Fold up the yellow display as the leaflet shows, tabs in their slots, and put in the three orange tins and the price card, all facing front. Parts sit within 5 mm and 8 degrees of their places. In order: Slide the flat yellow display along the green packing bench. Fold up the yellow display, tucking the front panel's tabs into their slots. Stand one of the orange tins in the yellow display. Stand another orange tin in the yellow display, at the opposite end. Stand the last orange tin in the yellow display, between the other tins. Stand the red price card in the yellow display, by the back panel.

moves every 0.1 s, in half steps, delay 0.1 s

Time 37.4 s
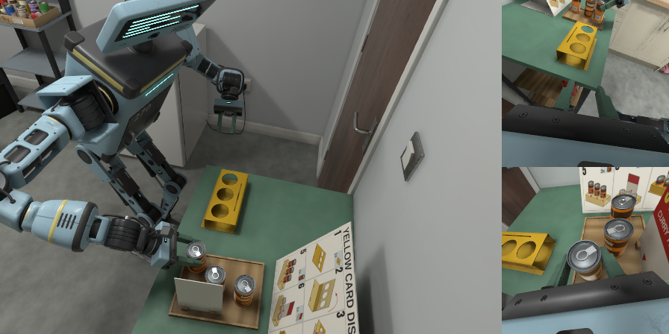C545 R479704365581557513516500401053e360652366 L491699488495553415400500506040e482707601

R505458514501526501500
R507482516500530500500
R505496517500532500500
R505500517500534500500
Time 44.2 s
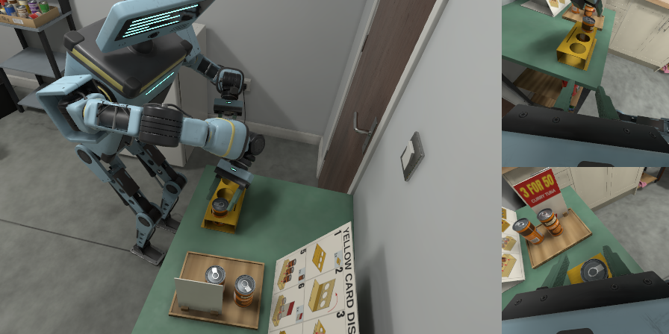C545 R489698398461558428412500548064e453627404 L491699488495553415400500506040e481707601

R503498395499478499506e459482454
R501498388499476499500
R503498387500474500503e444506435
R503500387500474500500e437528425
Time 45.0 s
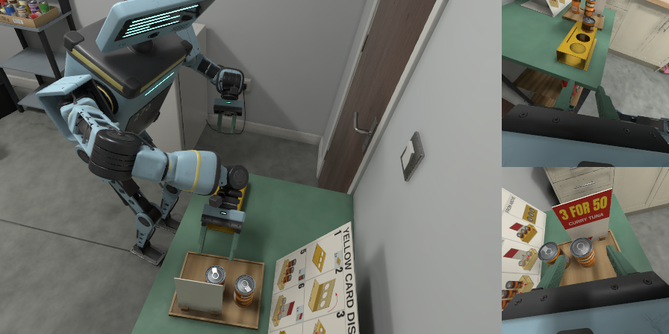C545 R490697354486558419401500517076e431630379 L491699488495553415400500506040e481707601

R502500487500496500500
R501498499
hold
hold
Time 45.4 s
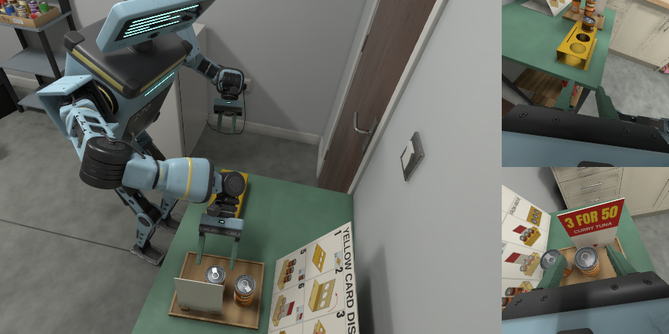C545 R491697349490557419401500512076e428633377 L491699488495553415400500506040e481707601

hold
hold
R502514487
R502528476e503526494
R499540476500502500500e499538490
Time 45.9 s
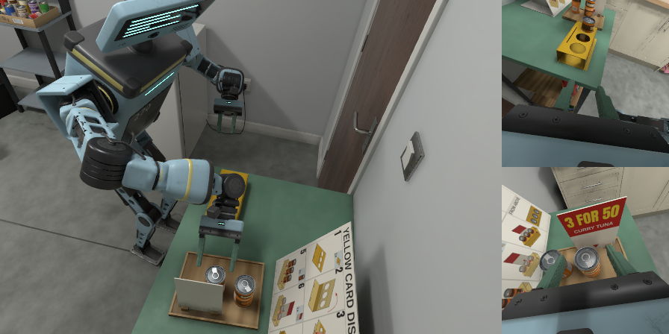C545 R491699347490557419401500512076e428633377 L491699488495553415400500506040e481707601

R500542483e500538494
R500542492e504528499
R502532496e508514503
R499526501e504510502
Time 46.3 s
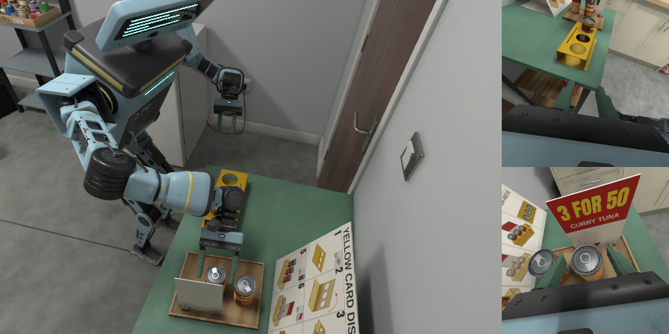C545 R491707344489557419401500513076e429640375 L491699488495553415400500506040e481707601

hold
hold
R500500500500500500460
R500500500500500500460
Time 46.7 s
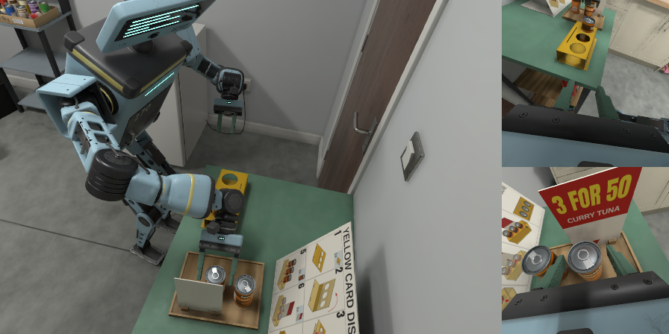C545 R491709344489557419401500513076e429642376 L491699488495553415400500506040e481707601

R500500500500500500460
R500500500500500500460
R500500500500500500490
R500500500500500500490
R500500500500500500490
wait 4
R500466500
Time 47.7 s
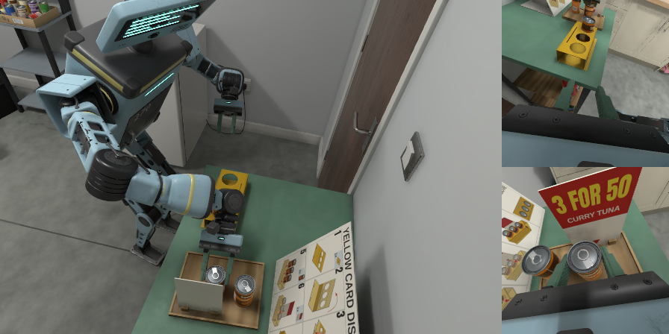C545 R491709344490557419401500513053e429642376 L491699488495553415400500506040e481707601

R500430500
R501404501
R500400508500498500500
R503414533500488500500
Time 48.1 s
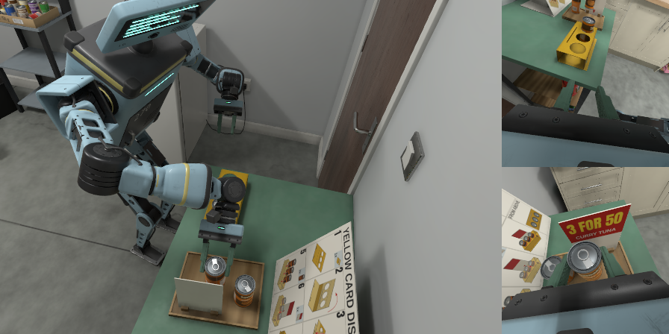C545 R491694345490557419401500513053e426636375 L491699488495553415400500506040e481707601

R507438560500478500500e479456501
R509466582500470500500
R510488592500466500500
R510500598499464501500
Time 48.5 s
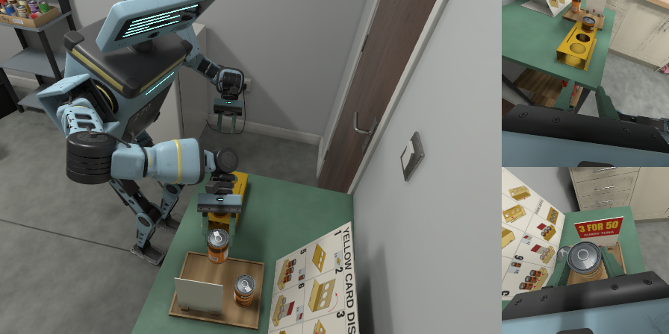C545 R492683359504558418400500495053e422627375 L491699488495553415400500506040e481707601

R512500599500462500500e504486507
R512500599500462500500e511486512
R509500599500464500500e517488515
R509500599500464500500e519486517
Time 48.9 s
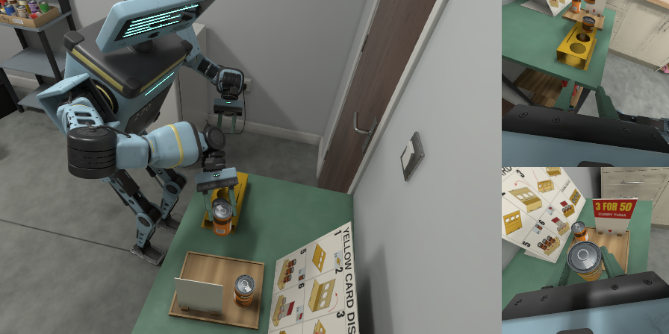C545 R494683380527557423406500467053e423625376 L491699488495553415400500506040e481707601

R510498601500464500500
R510500601500464500500
R510500604500464500500
R510500604500464500500e532486528
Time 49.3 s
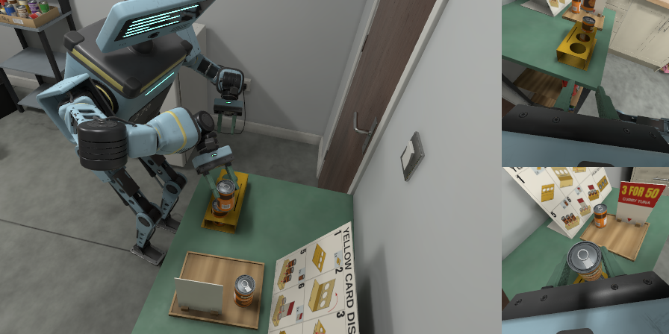C545 R496683402547557433418500443053e428622380 L491699488495553415400500506040e481707601

R509500602500464500500e533486532
R509498602500464500500e533490532
R509502602500464500500e536492535
R508516595500466500500e540504536
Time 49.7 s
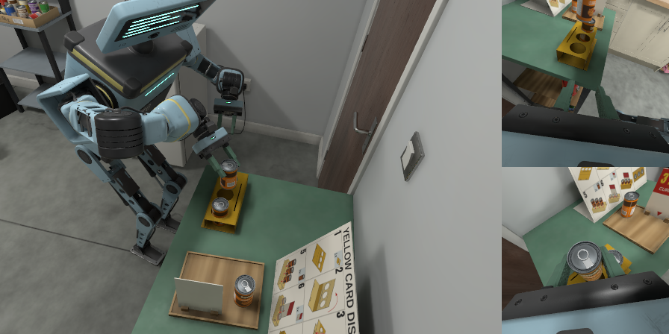C545 R498683425563557448436500423053e435620387 L491699488495553415400500506040e481707601

R505536584500470500500e542516532
R503552550500482500500e536530524
R502554517e527532513
R501536501
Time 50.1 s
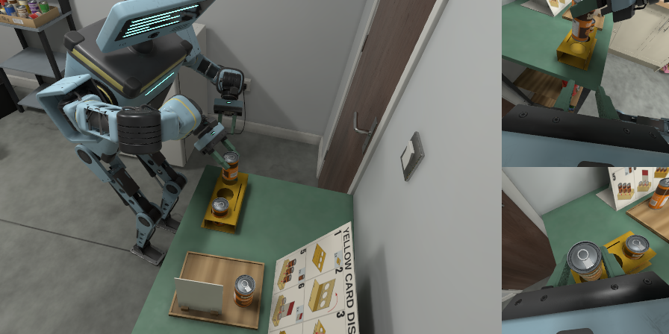C545 R499691439571558460451500413053e444623394 L491699488495553415400500506040e481707601

hold
hold
hold
hold
hold
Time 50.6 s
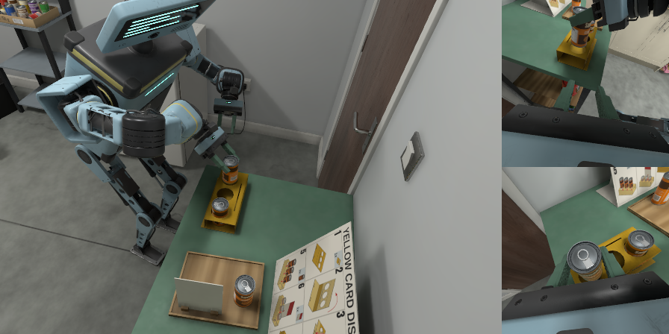C545 R499694439571558460451500413053e446626394 L491699488495553415400500506040e481707601

hold
R500508508
R498516516499502499500
R498518513
R500516506
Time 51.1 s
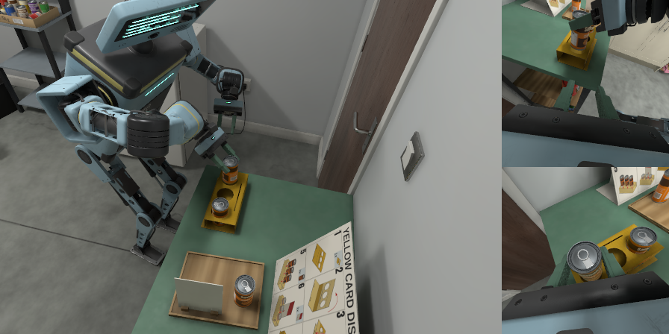C545 R499697441571557459450500413053e448628396 L491699488495553415400500506040e481707601

R500514500
R499512499
R500508500
hold
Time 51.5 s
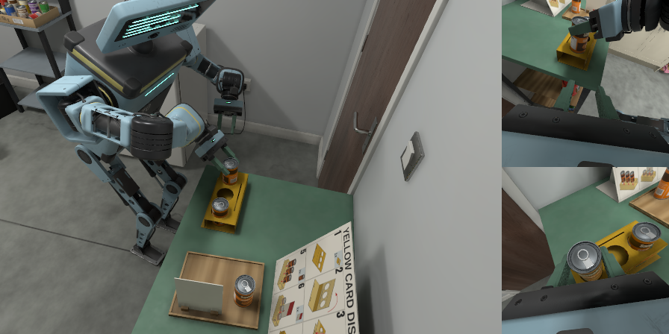C545 R499700441571557459450500413053e449630397 L491699488495553415400500506040e481707601

hold
hold
R499518501
R500538500
R500546500e515526510
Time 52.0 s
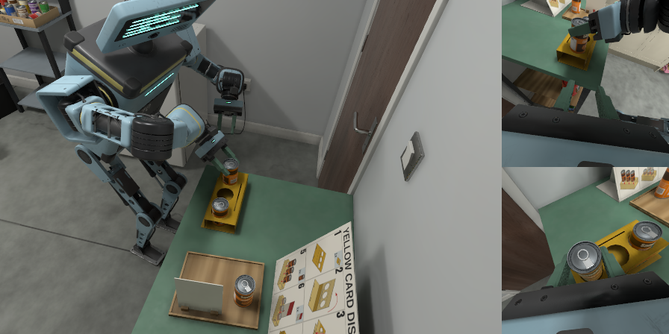C545 R499701441571557459450500413053e450632397 L491699488495553415400500506040e481707601

R499540499
R500530500
R500522500500500500511
R500510500
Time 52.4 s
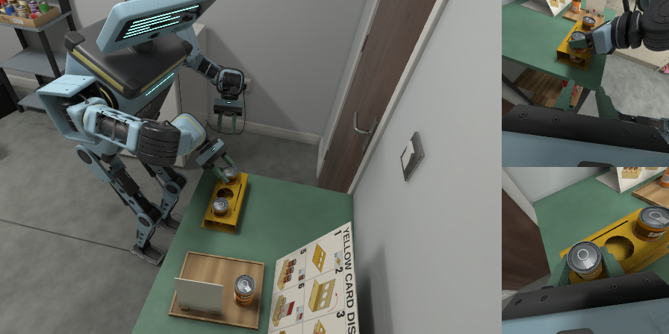C545 R499710441571557459450500413053e452637399 L491699488495553415400500506040e481707601

hold
hold
hold
hold
R500470500
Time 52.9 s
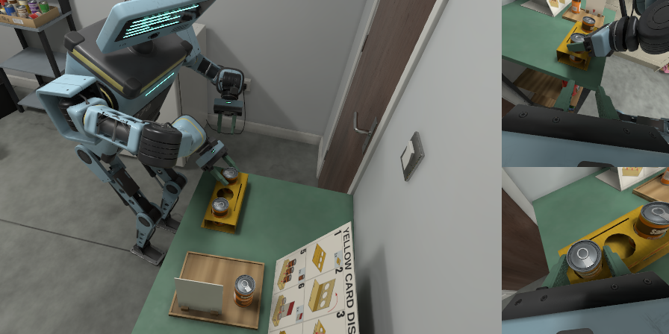C545 R499711441571557459450500413064e453638399 L491699488495553415400500506040e481707601

R500442497501502501500e485460490
R502434482503508503500e474450481 Le497500500
R505446462504514504500e468460475
R504470449504516504500e467478468
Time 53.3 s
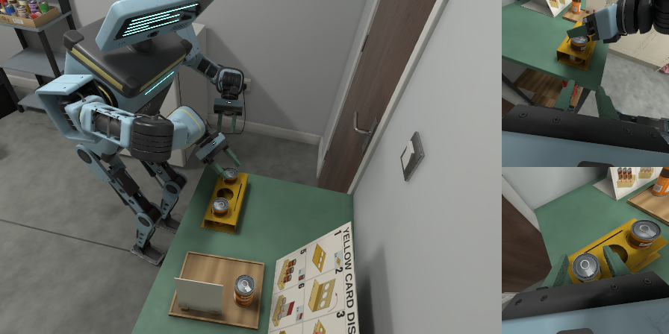C545 R499701439569559457447500415064e449631397 L491699488495553415400500506040e481707601

R507486441504520504500e471490470
R509500425507526504500e470498468
R512502411510532504503
R512500403511534506500
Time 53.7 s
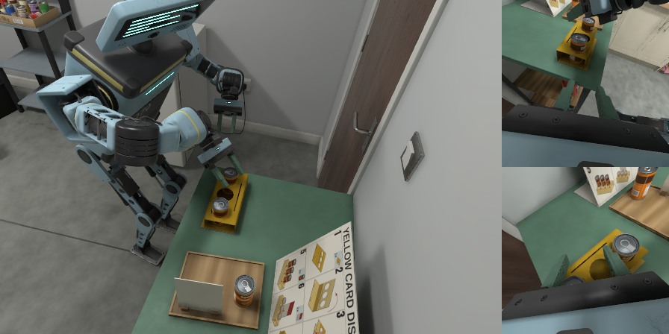C545 R501698424558563449433502426064e442628390 L491699488495553415400500506040e481707601

R511500401511534506504
R509500403511534506500e464504468
R511500404513532505500e471502478
R512498406511534503500
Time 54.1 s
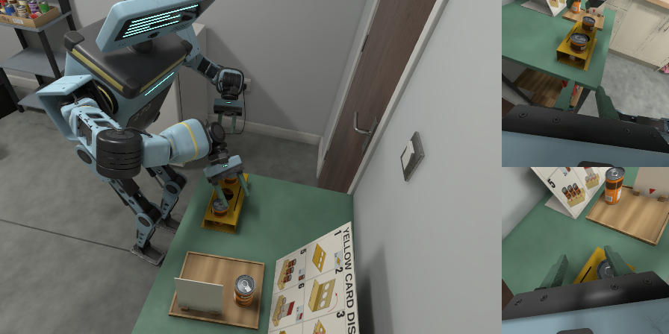C545 R504698403541570441416504446068e434630382 L491699488495553415400500506040e481707601

R509500405511534506504
R512498406511534506500
R512500406511534503500
R511500407511532503500e500508497
